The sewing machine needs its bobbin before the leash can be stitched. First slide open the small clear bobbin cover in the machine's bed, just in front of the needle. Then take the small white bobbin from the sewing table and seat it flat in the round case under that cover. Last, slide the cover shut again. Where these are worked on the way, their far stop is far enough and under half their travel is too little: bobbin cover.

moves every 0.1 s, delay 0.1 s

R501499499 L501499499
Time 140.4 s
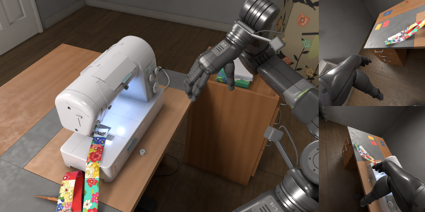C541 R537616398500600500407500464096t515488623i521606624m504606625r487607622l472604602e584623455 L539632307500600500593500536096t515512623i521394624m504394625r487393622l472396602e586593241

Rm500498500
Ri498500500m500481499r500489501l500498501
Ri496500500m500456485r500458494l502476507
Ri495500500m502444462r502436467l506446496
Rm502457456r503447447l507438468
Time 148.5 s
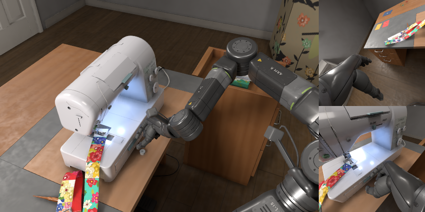C541 R488680411441579487483504598018t515524624i515570625m506544574r490540566l478539560e571620448 L539632307500600500593500536096t515512623i521394624m504394625r487393622l472396602e586593241

R512528515505495501500
R502524512504496501500
R496519510504497500500
R495510506503498500500
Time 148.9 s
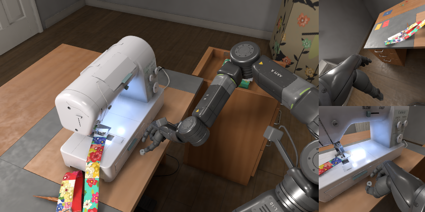C541 R490690416441580488477497597018t515524624i515570625m506544574r490540566l478539560e573623450 L539632307500600500593500536096t515512623i521394624m504394625r487393622l472396602e586593241

R497504502
hold
hold
hold
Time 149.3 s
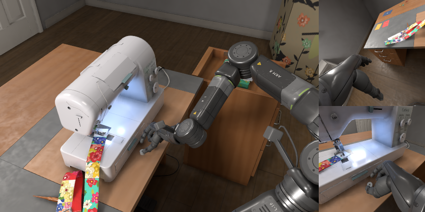C541 R489692417441580489476496597018t515524624i515570625m506544574r490540566l478539560e572623449 L539632307500600500593500536096t515512623i521394624m504394625r487393622l472396602e586593241

R499506500499503500500
R498514500499506500500
R498517500500506500500
R500514500t500503500i500497500
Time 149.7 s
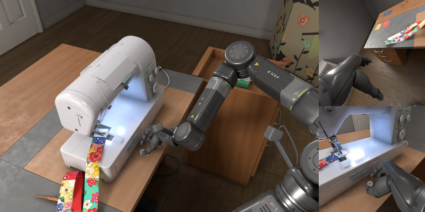C541 R488697417440580491482497598018t515524624i515570625m506544574r490540566l478539560e567621445 L539632307500600500593500536096t515512623i521394624m504394625r487393622l472396602e586593241

R501508500t500505500i500495500
R502503500t500505500i500495500
Rt500505500i500495500
R501499500t500504500i500495500
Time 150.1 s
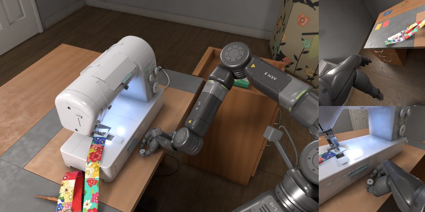C541 R488699417440580492482497598010t515529624i515565625m506544574r490540566l478539560e565621444 L539632307500600500593500536096t515512623i521394624m504394625r487393622l472396602e586593241

Rt500504500i501495500
Rt500501500i500498500
Rt500505498i501495498m500500499r500500499l501500499
R501496500t500509497i501491497m500500497r500500497l501500497
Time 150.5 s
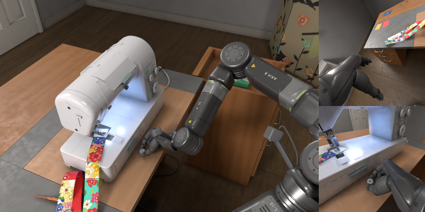C541 R488699417440580492482497598008t515530625i515563626m506544574r490540566l478539559e565621444 L539632307500600500593500536096t515512623i521394624m504394625r487393622l472396602e586593241

R501492499t501512496i502489496
R502483498t501508498i501493498m500500497r500500497
R503472497500499500500t500504499i500496499m500500497r500500497l501500497
R502462495m500500497
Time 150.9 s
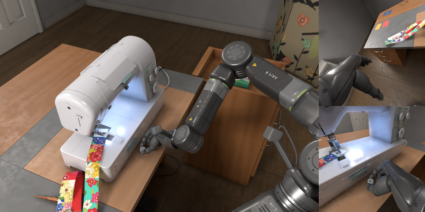C541 R488693417440580492482497598007t515531624i516562625m506544571r490540562l479539556e568621446 L539632307500600500593500536096t515512623i521394624m504394625r487393622l472396602e586593241

R498454493500498500500m500500497r500501497l500501498
R490453492500498501500m500500497
R479457491500497501500t501504499
R467468494r500501499
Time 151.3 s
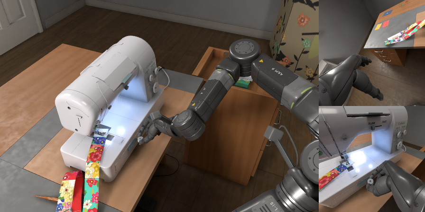C541 R484676414440580490479497598007t515531624i515562625m506544567r490541560l479540554e571619448 L539632307500600500593500536096t515512623i521394624m504394625r487393622l472396602e586593241

R458482499500498500500
R456495504500498500500
R462505508500498500500t500506499i501495499
R470508509t500507498i501494498m500500499l500501499
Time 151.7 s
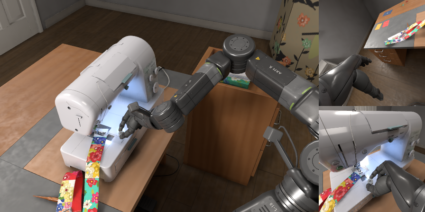C541 R467673415441580488476497597007t516531624i515562625m506544567r490542559l479540554e562612441 L539632307500600500593500536096t515512623i521394624m504394625r487393622l472396602e586593241

R478509508t500508498i501492498m500500498r500501498l500501498
R487506505t500509497i501491497m500500497
Rt501508498i501493498r500501498l500501498
R500499501m500501498r499501498
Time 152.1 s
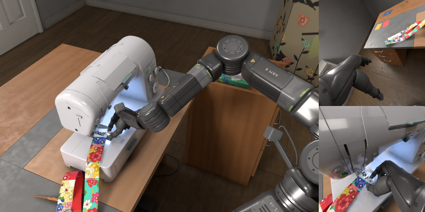C541 R461676418441580488476497597006t515531624i515562625m506544564r490542557l478541552e558611437 L539632307500600500593500536096t515512623i521394624m504394625r487393622l472396602e586593241

Rt501507498i501493498
hold
hold
R500503500
R499507500
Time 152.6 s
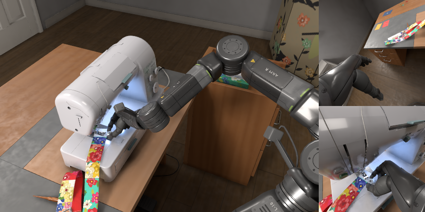C541 R461676418441580488476497597007t516531624i515562625m506545563r490543556l478542551e558612437 L539632307500600500593500536096t515512623i521394624m504394625r487393622l472396602e586593241

R499508499
R500505499
R501502499
Rt500508498i501491497
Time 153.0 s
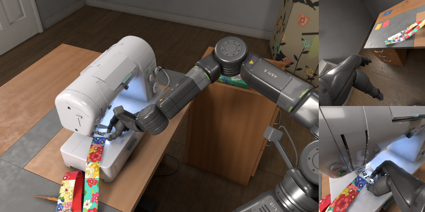C541 R460679418441580488476497597007t516532624i515562625m506545563r490543556l478542551e557612436 L539632307500600500593500536096t515512623i521394624m504394625r487393622l472396602e586593241

Rt500509498i502490497
Ri502489497
hold
R501501500t499508498i501491497
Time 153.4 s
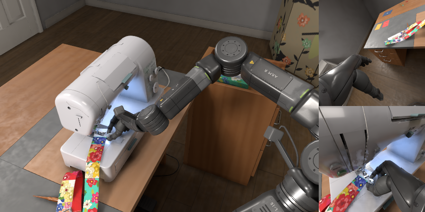C541 R460679418441580488476497597006t517532624i516562625m506545563r490543556l478542551e557612436 L539632307500600500593500536096t515512623i521394624m504394625r487393622l472396602e586593241

R501500500t499501500i500497499m500500503r500498504l501498502
R501499500t499495500i500504500m500497507r501496506l501498506
R501498499t499492500i500507500m500499506r500498505l501498507
R502494498500500500500t498491500i499507500r500500503
